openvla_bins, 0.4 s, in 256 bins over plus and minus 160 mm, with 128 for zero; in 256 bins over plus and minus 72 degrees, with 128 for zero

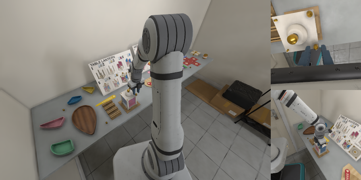R 5 16 778, 0 68 73, 83 -41 38, 26. Base. Head -14 47. Camera 736, 0 -68 -73

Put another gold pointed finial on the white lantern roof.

109 111 88 128 84 80 61 128 128 128 128 128
